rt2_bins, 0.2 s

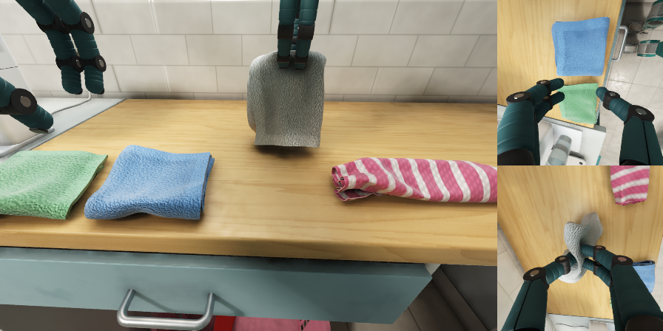R 535 -62 1030, 17 -1 -99, -97 17 -16, 3, tips 0 -11 145, 12 8 146, -12 8 145. L 391 169 1014, 21 0 -98, -98 0 -21, 47, tips 0 33 145, 12 -32 147, -12 -31 147. Base. Head 0 33. Camera 197 0 1063, 84 0 -54, 0 -100 0

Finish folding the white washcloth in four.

0 127 137 128 127 127 146 255 128 128 128 128 128 128 128 128 128 128 128 128 128 128 128 159 128 128 128 128 128 128 128 128 128 128 128 128 128 128
